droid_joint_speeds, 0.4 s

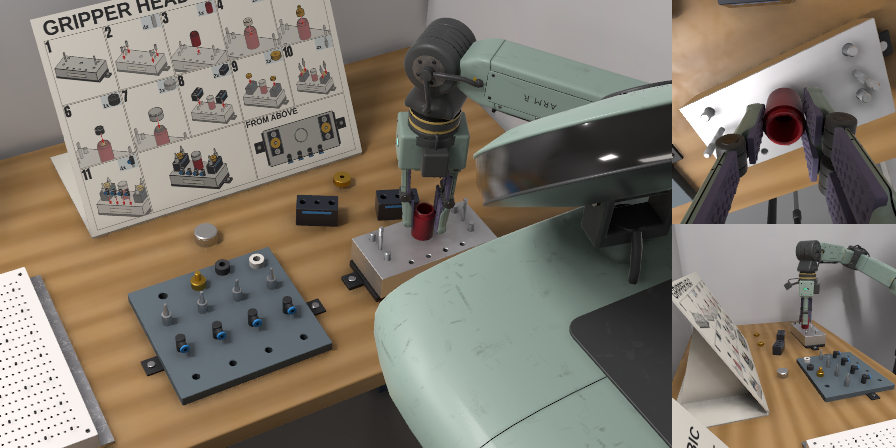R joints 82 110 -79 115 -68 91 61, 619 -146 86, 0 0 -100, -43 -90 0, 28. Torso joints 618. Base. Camera -271 483 1070, 64 -36 -68, -47 -88 3

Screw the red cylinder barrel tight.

[-0.01, 0.00, 0.00, -0.01, 0.01, 0.01, 2.02, 1.00, -0.002, 0.000, 0.000, 0.000]
